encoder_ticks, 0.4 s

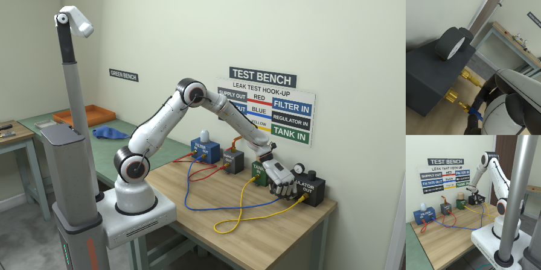R joints 12 41 95 -66 53 94, 655 -244 34, -3 1 -100, 13 -99 -1, 0, tips 24 52 154, 26 82 156, 9 64 89, -15 61 80, -31 60 72. Torso joints 531. Base. Camera -395 -1084 874, 55 75 -37, 80 -60 -3
2181,2510,3128,1293,2656,3118,0,24,52,154,26,82,156,9,64,89,-15,61,80,-31,60,72,531,0,0,2048

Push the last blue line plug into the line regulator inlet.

2179,2516,3108,1300,2669,3088,0,26,67,147,28,67,149,9,64,89,-15,62,79,-31,60,72,531,0,0,2048
